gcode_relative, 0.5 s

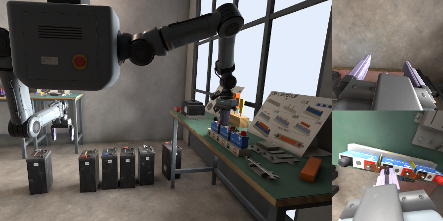R 226 -672 933, -1 0 -100, -85 -53 0, 12. L 454 259 751, 0 0 -100, 0 -100 0, 94. Base. Camera -770 -295 1175, 98 -7 -19, -6 -100 3

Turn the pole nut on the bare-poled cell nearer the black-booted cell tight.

T1 G91 G1 X2.2 Y1.5 Z-0.2 A-0.3 B-0.2 C-20.3 S0.0
